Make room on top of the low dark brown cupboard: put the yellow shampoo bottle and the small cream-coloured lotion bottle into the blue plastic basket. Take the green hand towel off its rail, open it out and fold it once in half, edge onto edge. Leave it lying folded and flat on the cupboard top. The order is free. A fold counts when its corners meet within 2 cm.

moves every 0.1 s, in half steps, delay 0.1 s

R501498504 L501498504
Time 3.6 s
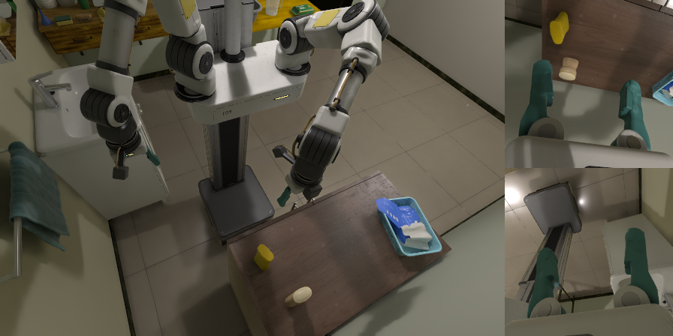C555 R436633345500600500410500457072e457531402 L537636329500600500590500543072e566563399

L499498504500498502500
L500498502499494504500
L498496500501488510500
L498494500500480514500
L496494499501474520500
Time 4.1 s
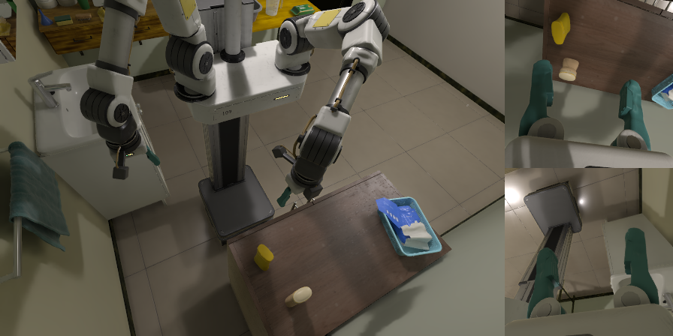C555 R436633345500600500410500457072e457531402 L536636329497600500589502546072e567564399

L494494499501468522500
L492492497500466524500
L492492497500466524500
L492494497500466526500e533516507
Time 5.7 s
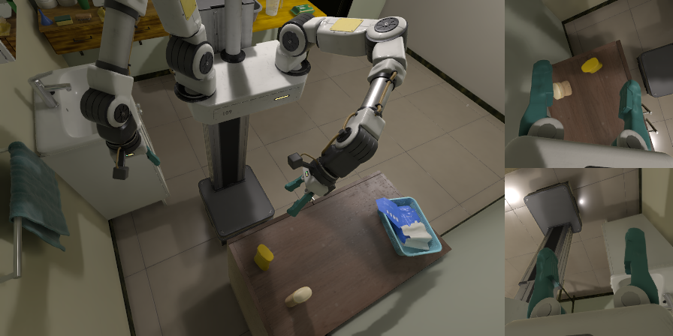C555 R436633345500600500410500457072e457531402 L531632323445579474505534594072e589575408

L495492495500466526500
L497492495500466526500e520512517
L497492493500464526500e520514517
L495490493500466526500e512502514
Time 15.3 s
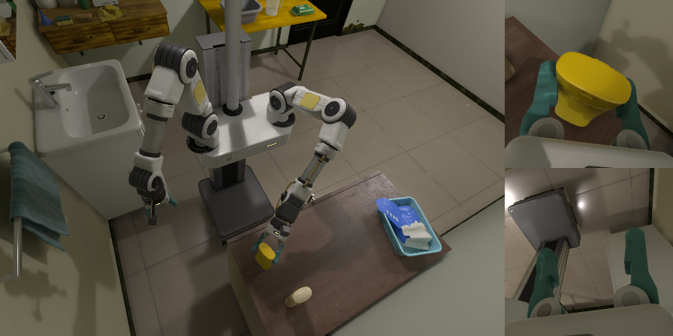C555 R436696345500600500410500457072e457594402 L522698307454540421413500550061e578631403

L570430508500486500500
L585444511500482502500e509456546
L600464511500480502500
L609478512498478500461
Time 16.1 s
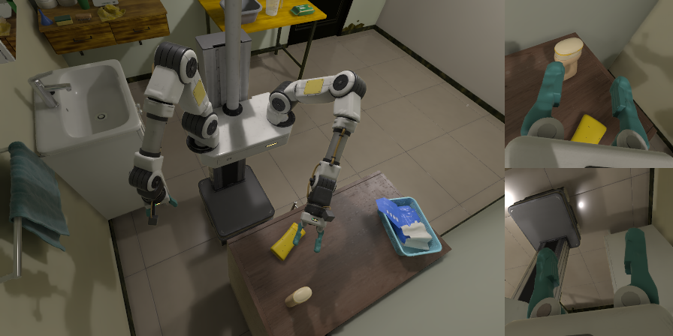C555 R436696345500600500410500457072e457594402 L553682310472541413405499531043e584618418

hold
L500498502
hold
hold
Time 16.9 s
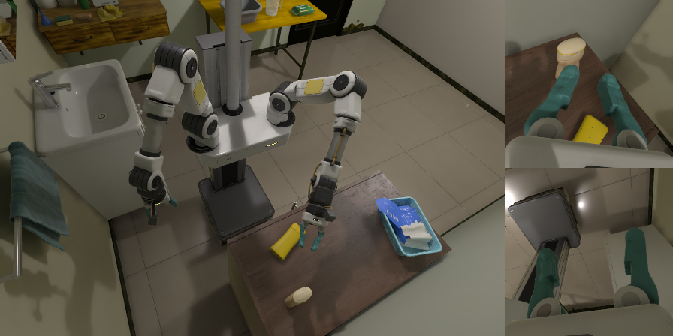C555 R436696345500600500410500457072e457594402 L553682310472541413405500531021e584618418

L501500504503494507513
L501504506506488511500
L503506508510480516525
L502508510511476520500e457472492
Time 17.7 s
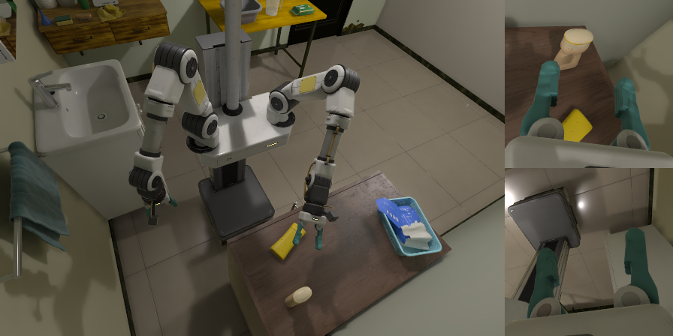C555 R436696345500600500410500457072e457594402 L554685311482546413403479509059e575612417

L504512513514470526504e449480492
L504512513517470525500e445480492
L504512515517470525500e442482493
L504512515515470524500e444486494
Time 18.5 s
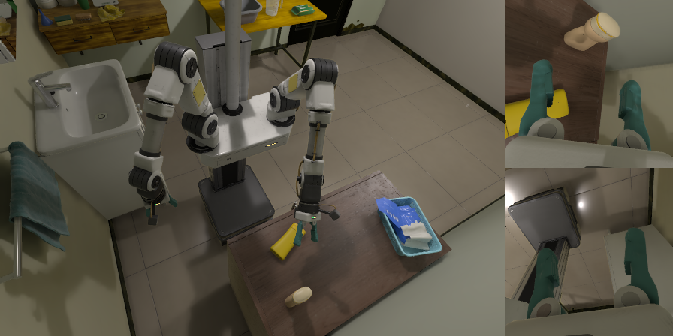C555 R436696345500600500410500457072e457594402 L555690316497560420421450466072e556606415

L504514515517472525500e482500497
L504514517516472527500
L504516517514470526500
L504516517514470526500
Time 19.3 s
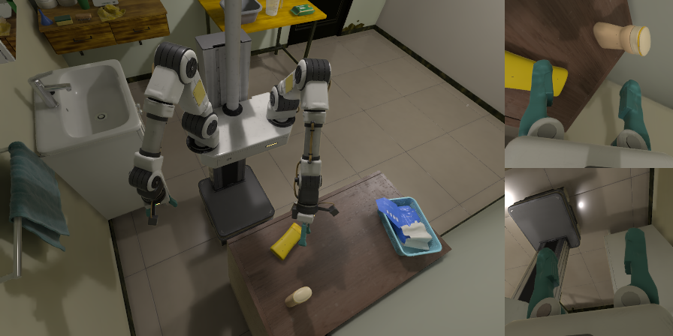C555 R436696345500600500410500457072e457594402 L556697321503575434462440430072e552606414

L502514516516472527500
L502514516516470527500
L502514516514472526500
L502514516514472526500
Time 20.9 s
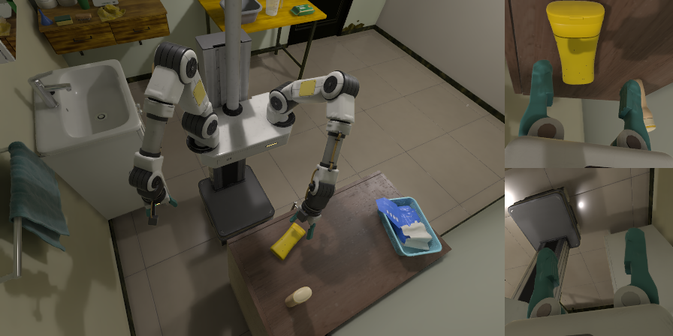C555 R436696345500600500410500457072e457594402 L558713336481592466559483421072e577616414

L501520520511478522500e537526508
L502514516508484515500e529520508
L501508510505490509500e519514505
L499502506
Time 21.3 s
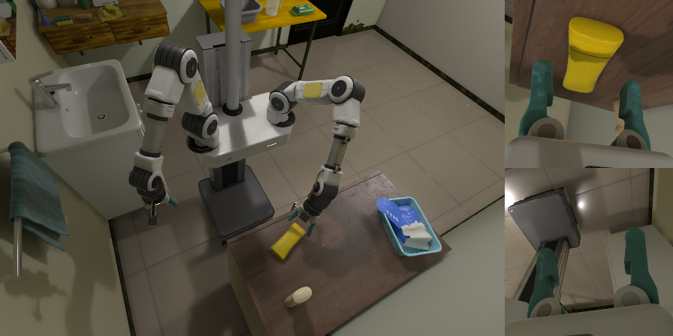C555 R436696345500600500410500457072e457594402 L558717339473591470572498430072e583620415

hold
hold
hold
L498504500
L495512495e505516491
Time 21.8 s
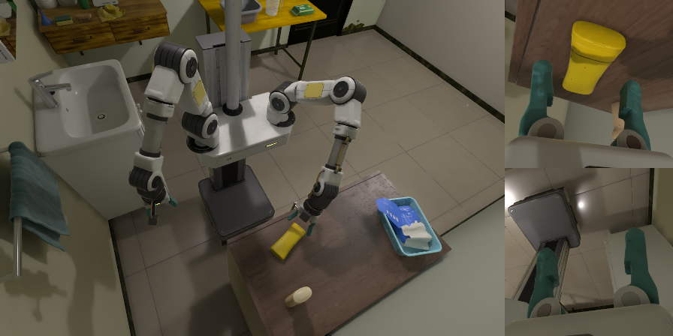C555 R436696345500600500410500457072e457594402 L558717340473591470573500432072e585621416

L490524488e509530483
L488532484500502500500e509538477
L485540482e508542473
L483542481500502500500e502540470
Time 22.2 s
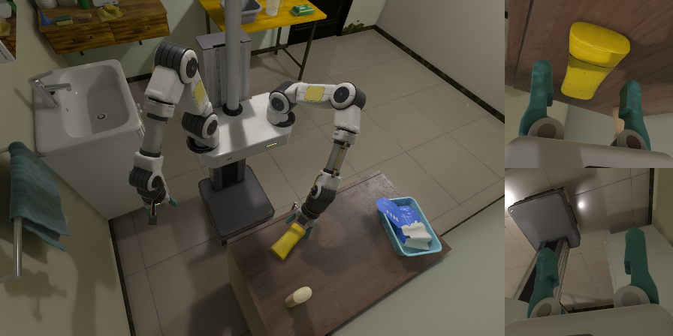C555 R436696345500600500410500457072e457594402 L557722337472591470573500432072e586626413

L484538485e496534473
L489528490500500500500e493522479
L495518495
L496510497
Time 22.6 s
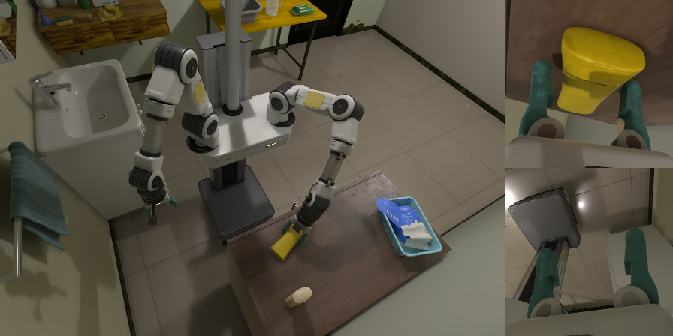C555 R436696345500600500410500457072e457594402 L554730334472591471572500431072e586632408

hold
hold
hold
L500498502500500500471
hold
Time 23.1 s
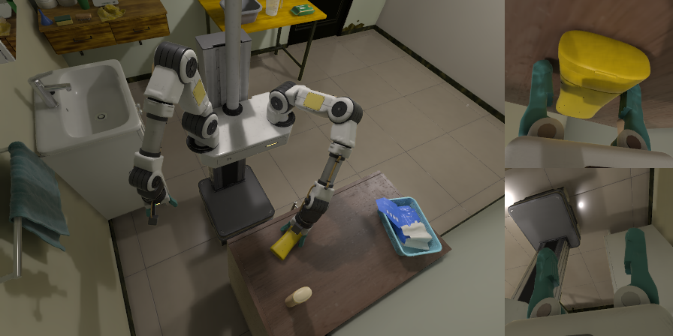C555 R436696345500600500410500457072e457594402 L553731334472591471572500431072e585633407

hold
hold
hold
hold
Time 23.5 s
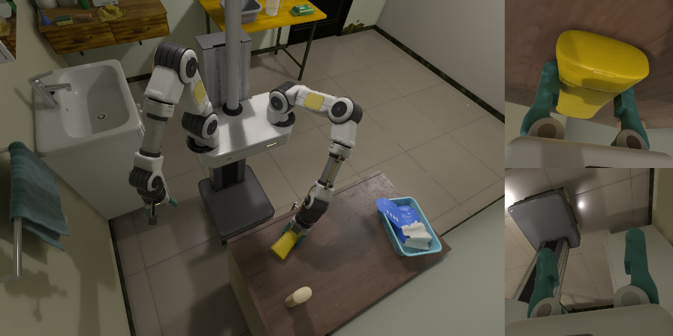C555 R436696345500600500410500457072e457594402 L553731334472591471572500431056e585633407

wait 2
L502496502500500498500
L504490501505502495500
L504484501510504487500
L502476498517506482500
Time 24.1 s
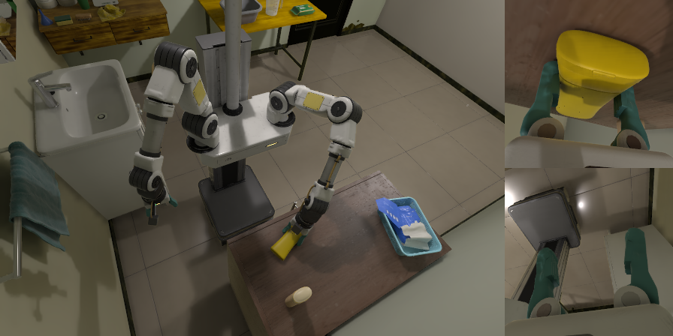C555 R436696345500600500410500457072e457594402 L554730333474593473572500430055e585633406

L503470496522508477500
L503464492524510473500
L505464491524512471500
L506464489524516471500
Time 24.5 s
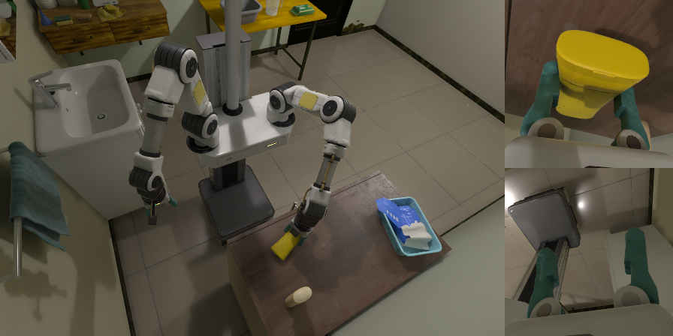C555 R436696345500600500410500457072e457594402 L554726333486598486568499427055e577630403

L508468485522520471500
L507472483520522473500
L507474481518524472500
L509474483516524472500
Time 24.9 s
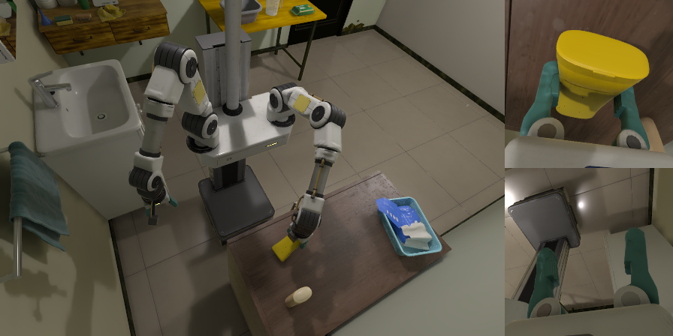C555 R436696345500600500410500457072e457594402 L556719329507600503557499418055e568631397

L513472484516526472500
L520472485514526474500
L533470485510528475500
L544470486506528475500
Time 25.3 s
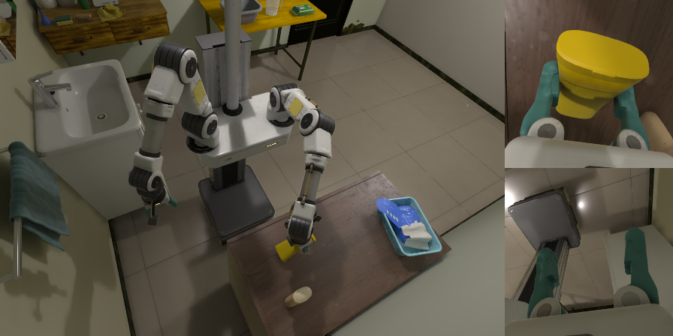C555 R436696345500600500410500457072e457594402 L558715326524597510543499410055e560636392

L554468490504530476500
L562468491502532476500
L564468491500534476500
L566468492500534476500
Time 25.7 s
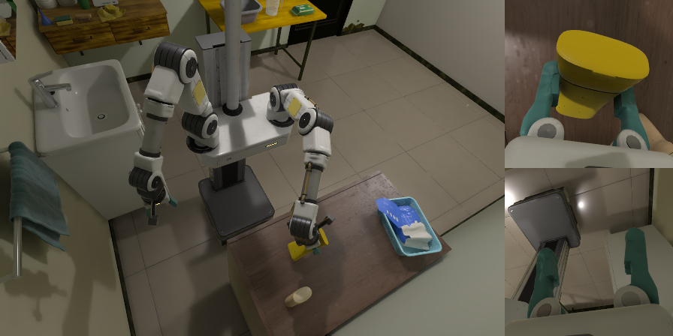C555 R436696345500600500410500457072e457594402 L569708322543590505521496402055e559635393

L564466491499534478500
L566466494501534478500
L566466492502534476500
L566466492500534476500
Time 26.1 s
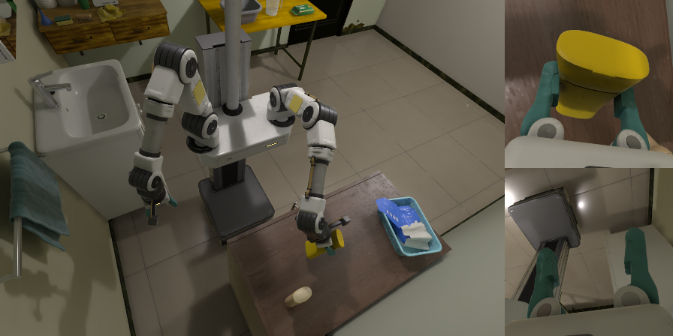C555 R436696345500600500410500457072e457594402 L580703320555583495500494400055e561630395

L566464490500534476500
L564466491499534478500
L570468494499534478500
L575472499495536479500
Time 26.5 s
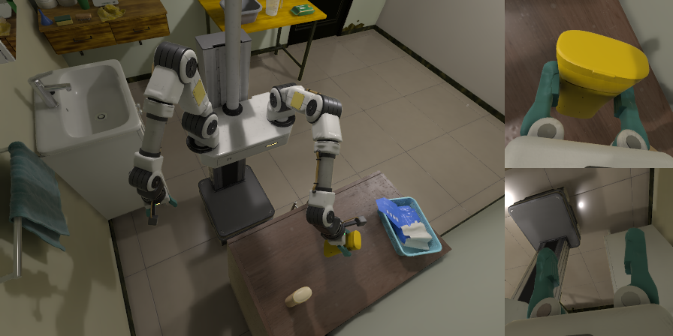C555 R436696345500600500410500457072e457594402 L593697318565573482476497403055e563625399

L584478504492534483500
L592482510490536484500
L601484513488536486500
L603486515486536488500
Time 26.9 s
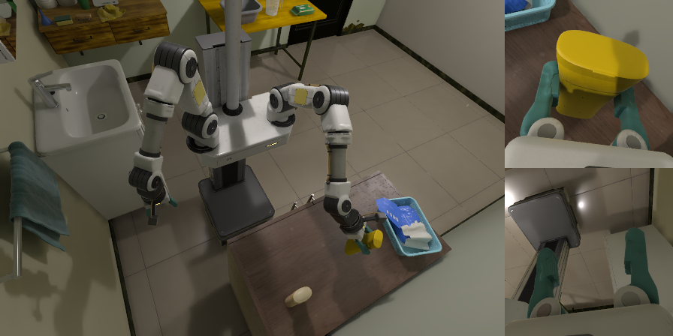C555 R436696345500600500410500457072e457594402 L611692317567562460451497413055e568620404

L605488516486536488500
L603488515486538488500
L603490517488538488500
L602492519487538490500
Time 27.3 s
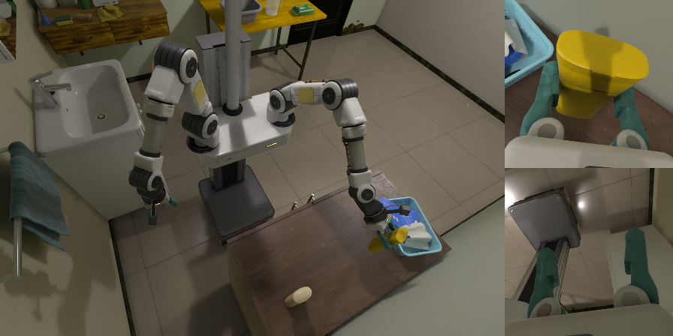C555 R436696345500600500410500457072e457594402 L632690319560552439431495428055e575618410

L603490517485538490500
L607488516483540489500
L607484516484538487500
L607480518484536487500
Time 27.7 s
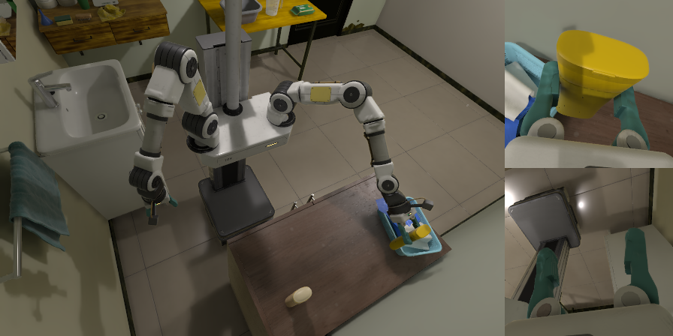C555 R436696345500600500410500457072e457594402 L651690322544543422414496449055e595628423

L598480519484532487500
L588484521485526490500
L564490518489518492500
L540496514492512497500
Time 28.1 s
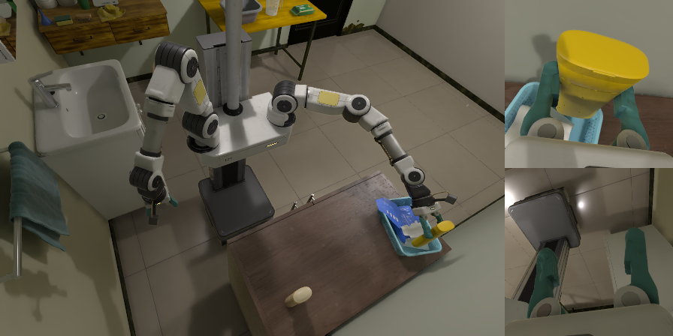C555 R437696345500600500410500457072e457594402 L669687324530534411405499468055e609652434

L517496507494506497500
hold
L500496502
hold
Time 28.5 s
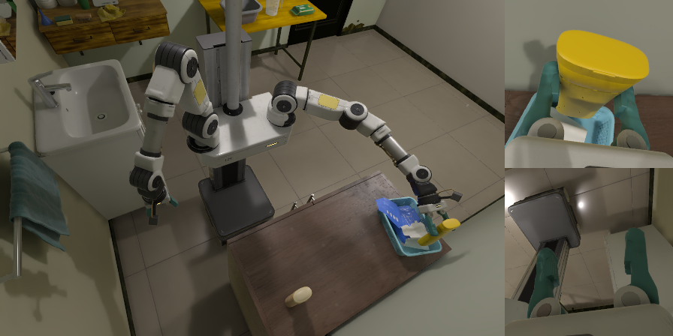C555 R436696345500600500410500457072e457594402 L673687325527530409404500472055e609660432

hold
hold
hold
L494496499
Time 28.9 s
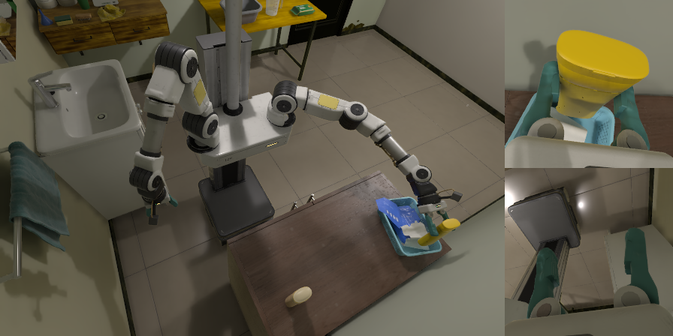C555 R436696345500600500410500457072e457594402 L673687325527530409404500472055e609660432

hold
hold
hold
L500502502
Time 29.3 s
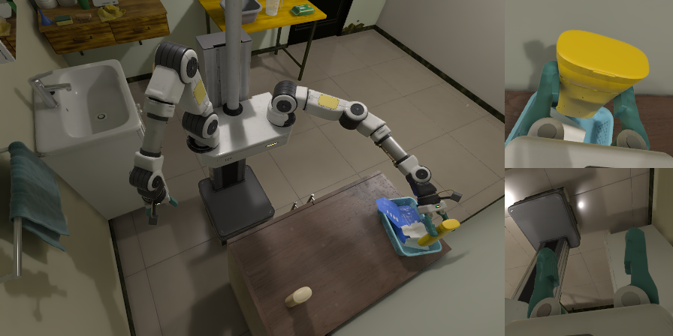C555 R436696345500600500410500457072e457594402 L672687325527530409404500472055e609660432

L500510502
L498522502
L498532502
L498542502
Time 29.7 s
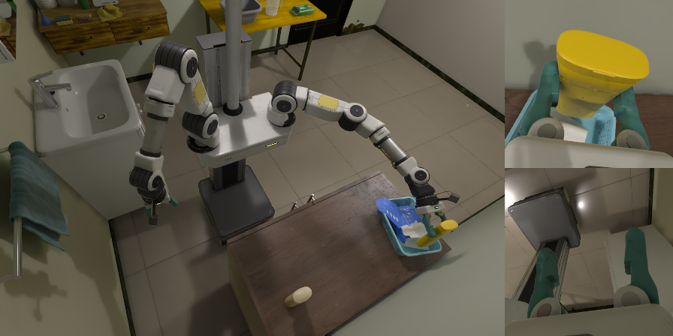C555 R436696345500600500410500457072e457594402 L673690325527530409404500472055e609662432

L498546500502500500500
L498544502
L498540502
L498534502
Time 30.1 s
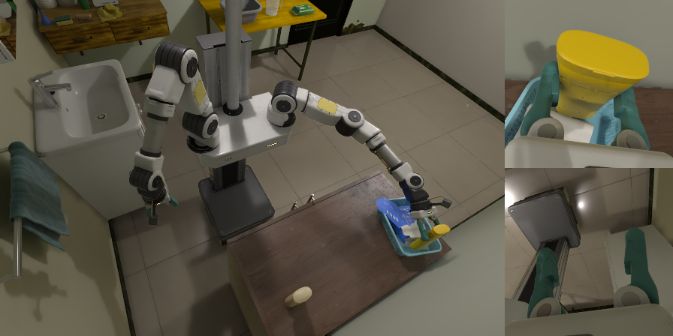C555 R436696345500600500410500457072e457594402 L673699325527531409404500472055e608667430

L498532502
L498528502
L500522502
L498516502
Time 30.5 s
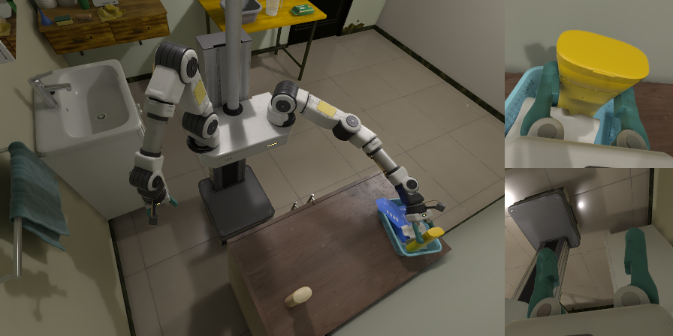C555 R436696345500600500410500457072e457594402 L673706325526531409404500472055e606672428

L498508502
hold
hold
hold
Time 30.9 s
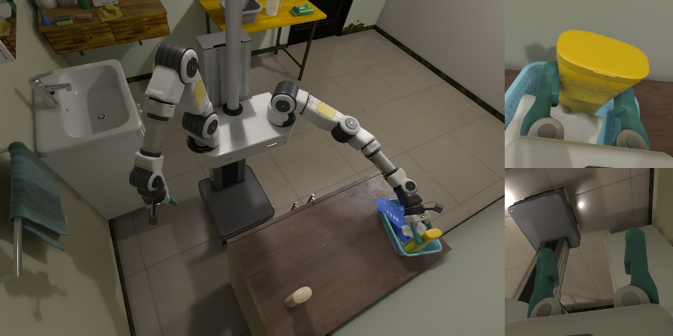C555 R436696345500600500410500457072e457594402 L673708325527531409404500472055e605674427

L497498504500500500517
hold
hold
L500496502
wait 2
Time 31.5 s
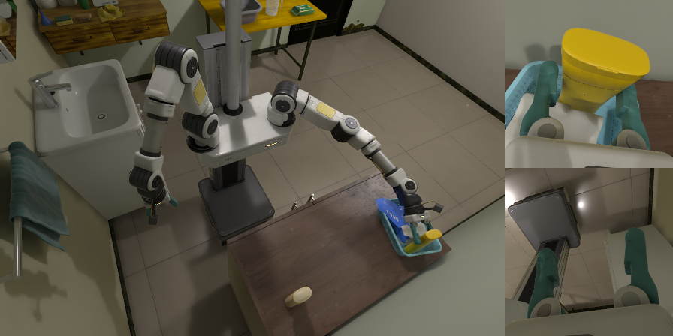C555 R436696345500600500410500457072e457594402 L673708325527531409404500472070e605674427

hold
hold
hold
hold
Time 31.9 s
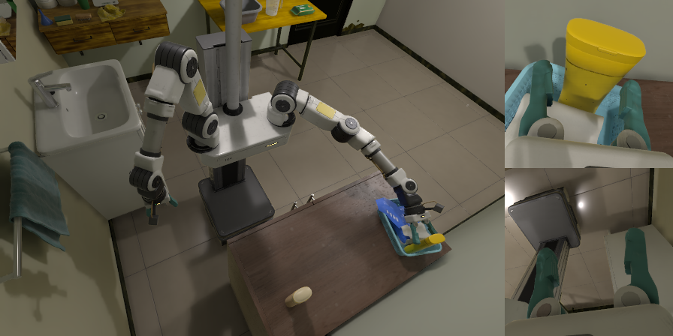C555 R436696345500600500410500457072e457594402 L673708325527531409404500472072e605674427

hold
hold
hold
hold
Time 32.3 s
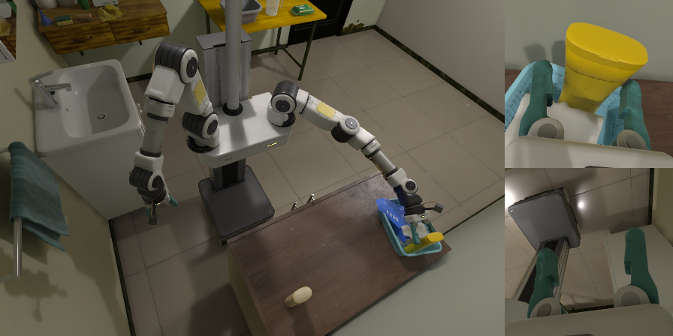C555 R436696345500600500410500457072e457594402 L673708325527531409404500472072e605674427

hold
hold
hold
hold
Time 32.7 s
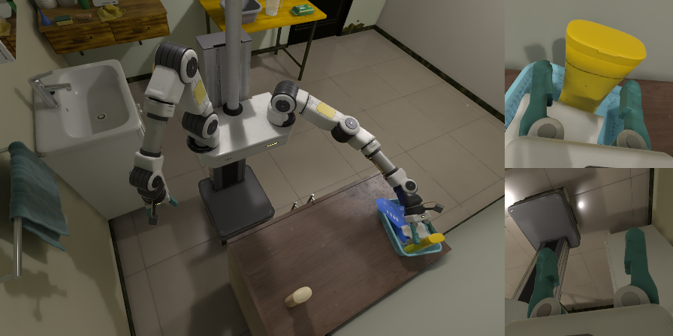C555 R436696345500600500410500457072e457594402 L673708325527531409404500472072e605674427

hold
hold
L495494507
L494490515
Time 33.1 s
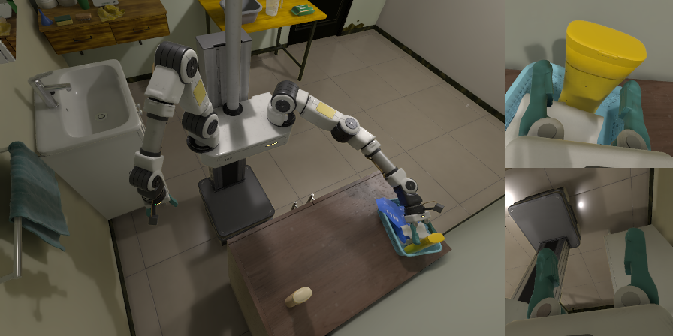C555 R436696345500600500410500457072e457594402 L673708325527531409404500472072e605674427

L490484529
L486476540
L482460552498500500500
L479448558
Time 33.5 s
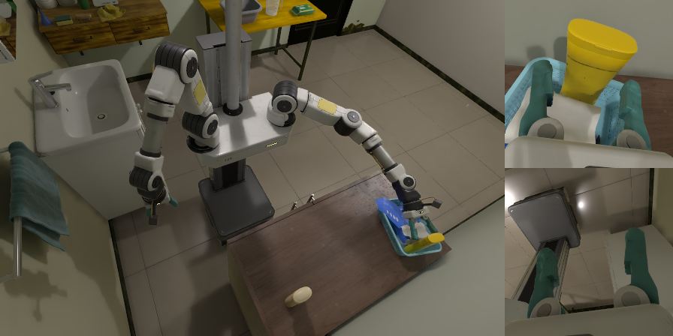C555 R436696345500600500410500457072e457594402 L672706328527531409404500472072e609671436

L470438552500502500500
L458436538
L439448513502504500500
L423466489504506501500
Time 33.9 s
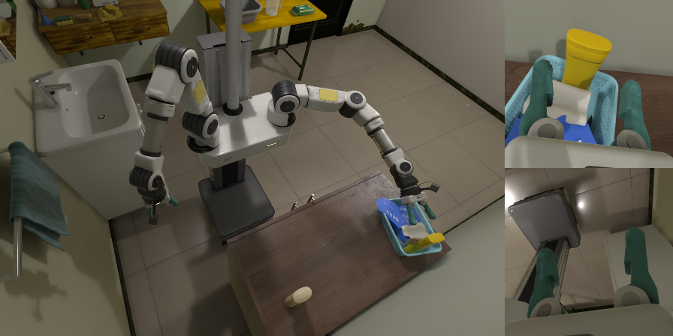C555 R436696345500600500410500457072e457594402 L666695339527531409404500472072e612660451

L406484466506508501500
L396494452506508501500
L389500447506508501500
L391500447506506501500
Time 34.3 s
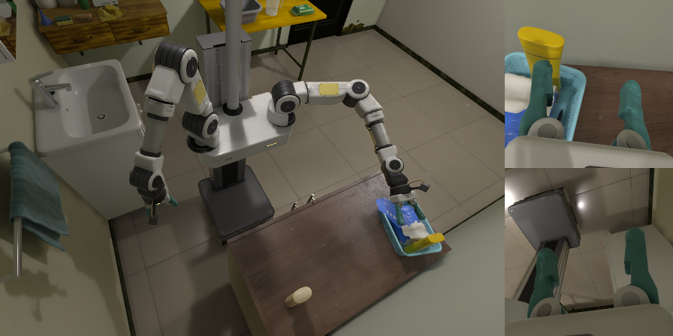C555 R436696345500600500410500457072e457594402 L652691336524533409403500475072e611649452

L393500448506506501500e480448446
L391500447506506501500e475448438
L389500447506508501500e471452435
L392500450506508501500e469460435
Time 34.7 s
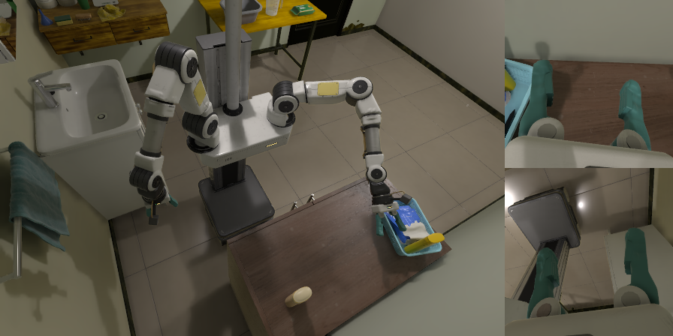C555 R436696345500600500410500457072e457594402 L631691325520537409402501479072e608639442

L394500450506506501500e463464434
L394498450504506501500e458468429
L391500447506506501500e452470428
L393500448506506501500e449474432
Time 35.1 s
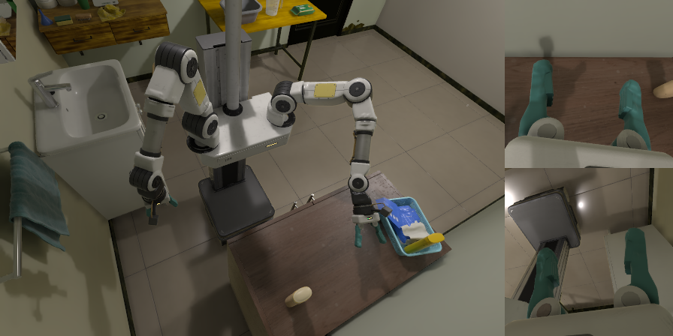C555 R436696345500600500410500457072e457594402 L607692314515541410401501484072e601632429

L391500447506506501500e444478431
L392500450506506501500e439482432
L392500450506508501500e435486434
L392500450506508501500
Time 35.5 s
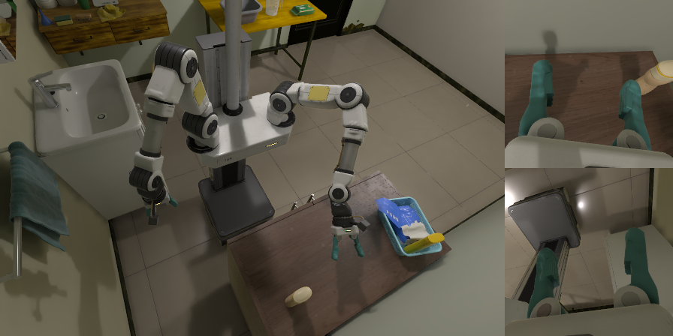C555 R436696345500600500410500457072e457594402 L588692305511544411401501488072e590628416

L392500450504506501500
L394500452504506501500
L403500455506506501500
L419498462
